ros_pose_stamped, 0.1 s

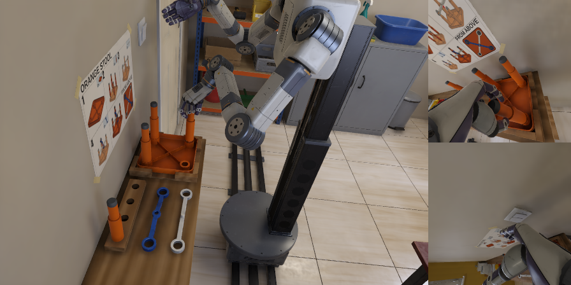R 506 -67 544, -3 99 14, 90 8 -43, 96, tips 15 -12 123, 21 106 124, 4 106 125, -13 107 122, -28 104 102. L 427 74 184, 0 -1 -100, -87 -50 0, 34, tips 15 -22 124, 24 -71 125, 6 -71 125, -10 -41 66, -22 -39 59. Base. Camera 347 1073 839, -2 -78 -62, -99 -5 10
right_pose: {position: {x: 0.5059, y: -0.0666, z: 0.5441}, orientation: {x: -0.551, y: -0.356, z: -0.393, w: 0.644}}
right_gripper: {position: 0.0960}
right_thumb: {thumb_x: 0.0149, thumb_y: -0.0120, thumb_z: 0.1231}
right_index: {index_x: 0.0211, index_y: 0.1056, index_z: 0.1242}
right_middle: {middle_x: 0.0039, middle_y: 0.1063, middle_z: 0.1253}
right_ring: {ring_x: -0.0126, ring_y: 0.1067, ring_z: 0.1216}
right_little: {little_x: -0.0281, little_y: 0.1044, little_z: 0.1022}
left_pose: {position: {x: 0.4268, y: 0.0741, z: 0.1843}, orientation: {x: 0.865, y: -0.502, z: 0.002, w: 0.003}}
left_gripper: {position: 0.0338}
left_thumb: {thumb_x: 0.0146, thumb_y: -0.0223, thumb_z: 0.1240}
left_index: {index_x: 0.0241, index_y: -0.0711, index_z: 0.1249}
left_middle: {middle_x: 0.0063, middle_y: -0.0711, middle_z: 0.1247}
left_ring: {ring_x: -0.0099, ring_y: -0.0407, ring_z: 0.0659}
left_little: {little_x: -0.0216, little_y: -0.0395, little_z: 0.0594}
base: {forward: 0.0000, left: 0.0000, turn_left: 0.000}

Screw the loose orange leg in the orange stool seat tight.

right_pose: {position: {x: 0.5057, y: -0.0660, z: 0.5440}, orientation: {x: -0.551, y: -0.356, z: -0.393, w: 0.644}}
left_pose: {position: {x: 0.4262, y: 0.0740, z: 0.1839}, orientation: {x: 0.864, y: -0.503, z: -0.001, w: 0.002}}
left_gripper: {position: 0.0320}
left_thumb: {thumb_x: 0.0147, thumb_y: -0.0243, thumb_z: 0.1240}
left_index: {index_x: 0.0241, index_y: -0.0676, index_z: 0.1249}
left_middle: {middle_x: 0.0063, middle_y: -0.0691, middle_z: 0.1247}
left_ring: {ring_x: -0.0100, ring_y: -0.0407, ring_z: 0.0661}
left_little: {little_x: -0.0214, little_y: -0.0394, little_z: 0.0591}
